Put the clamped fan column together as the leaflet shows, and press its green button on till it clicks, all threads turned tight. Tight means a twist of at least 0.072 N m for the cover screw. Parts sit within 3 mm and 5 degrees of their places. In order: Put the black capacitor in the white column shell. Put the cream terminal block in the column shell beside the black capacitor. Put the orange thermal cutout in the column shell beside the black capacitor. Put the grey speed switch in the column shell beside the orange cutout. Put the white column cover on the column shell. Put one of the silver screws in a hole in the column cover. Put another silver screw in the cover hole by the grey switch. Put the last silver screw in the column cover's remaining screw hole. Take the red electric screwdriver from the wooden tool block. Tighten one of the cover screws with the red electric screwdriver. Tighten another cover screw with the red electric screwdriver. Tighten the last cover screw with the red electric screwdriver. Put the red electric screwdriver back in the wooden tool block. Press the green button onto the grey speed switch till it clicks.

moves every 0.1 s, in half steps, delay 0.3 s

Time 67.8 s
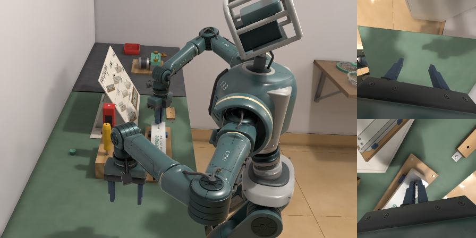C529 R490700600501600501561499579008e539619650 L471682455501600500400501508067e519627398

hold
R500500500500500500510
R500500500500500500509
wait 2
R500496500
R501474504
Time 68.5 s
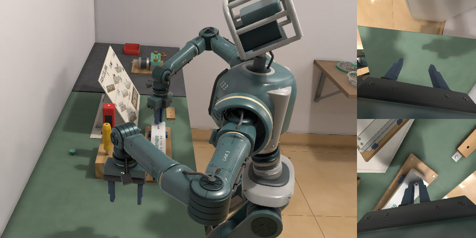C529 R490700600501600501561499579017e539619650 L471682455501600500400501508067e519627398

R504458517500500500509
R512468549
R519492580
R523508597
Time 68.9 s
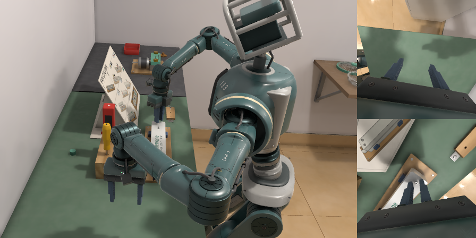C529 R490695602501600501561499579023e541617651 L471682455501600500400501508067e519627398

R523514600
R525518599e569508518
R526518600
R523516600
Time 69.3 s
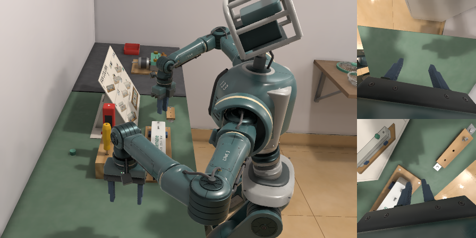C529 R494695620501600500561499579026e556620657 L471682455501600500400501508067e519627398

R524516602
R523516600
R522518593503502500500
R516526570
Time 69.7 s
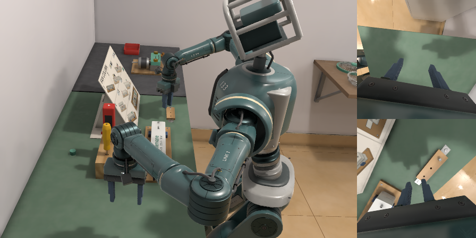C529 R499699640501600500561500579026e568622659 L471682455501600500400501508067e519627398

R510532544
R505522522
hold
R500500500
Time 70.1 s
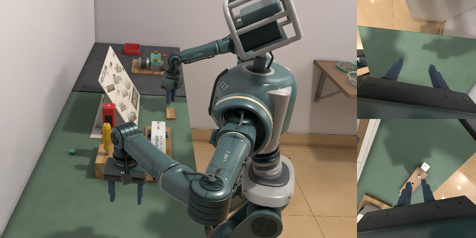C529 R503704655501600501562499579026e573625659 L471682455501600500400501508067e519627398

hold
hold
R500502500500500500494
R499520498
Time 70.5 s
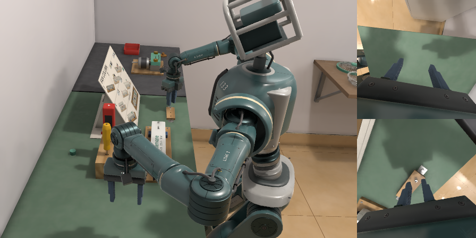C529 R503705656501600501562499579026e574625659 L471682455501600500400501508067e519627398

R499536498497498500500
R500530500
hold
hold
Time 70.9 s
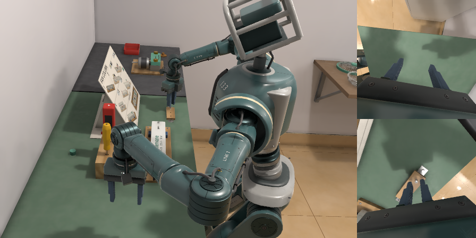C529 R503709656501600500561499579020e572626659 L471682455501600500400501508067e519627398

R499498498500500500480
hold
hold
hold
hold
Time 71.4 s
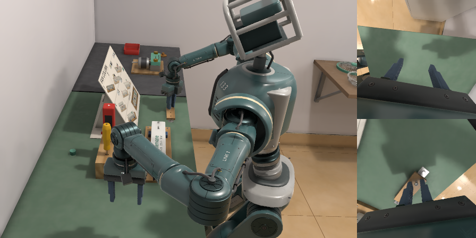C529 R503710656501600500561500579015e572626659 L471682455501600500400501508067e519627398

hold
R500470500
R500440497
R497418474500496500500e514480499
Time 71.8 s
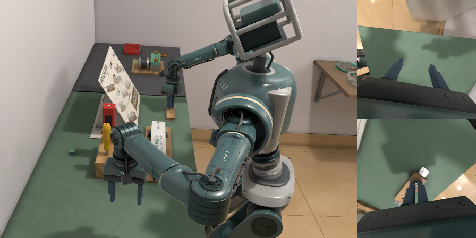C529 R503710656501600500561500579008e572626659 L471682455501600500400501508067e519627398

R494422445502492499500
R490446415502486499500
R489478395500482500500
R485494385500480500500
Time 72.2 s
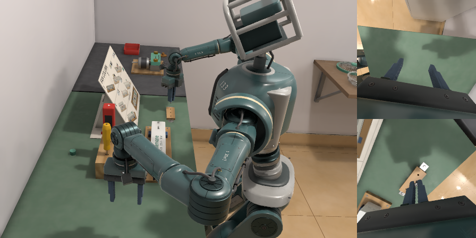C529 R502695651501600500559499581008e574623659 L471682455501600500400501508067e519627398

R486500382500482500500
R484500383497482500500e431478489
R484500383497480500500
R485500385500480500500
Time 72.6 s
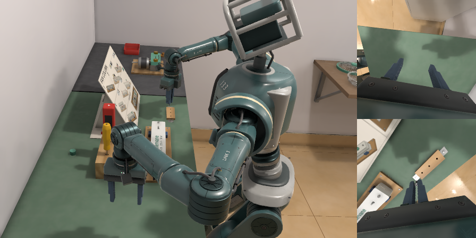C529 R500692628501600502548498588008e565621659 L471682455501600500400501508067e519627398

R487500384500480500500
R487500384498482501500
R484498383498482501500
R484500383500480500500e403488445
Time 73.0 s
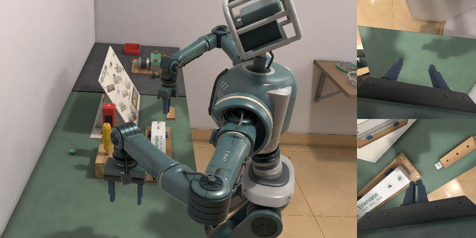C529 R497693607501600502537498593008e552617656 L471682455501600500400501508067e519627398

R484500383499480498500e403488433
R487500384497482500500e410492426
R485500385498482501500
R485498385498480501500
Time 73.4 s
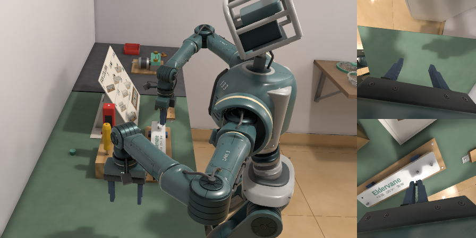C529 R493692580501600502522498598008e527615642 L471682455501600500400501508067e519627398

R485498385500480500500
R485498385500482500500
R485500388500482500500
R488508406498484501500
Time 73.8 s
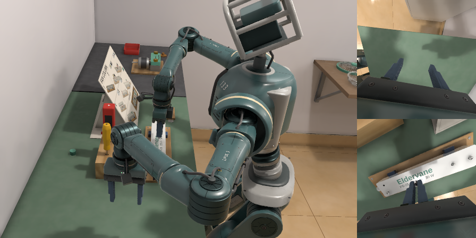C529 R491692559500600501510499599008e515615629 L471682455501600500400501508067e519627398

R492518434498488501500e475508438
R495514465e488504466
hold
hold
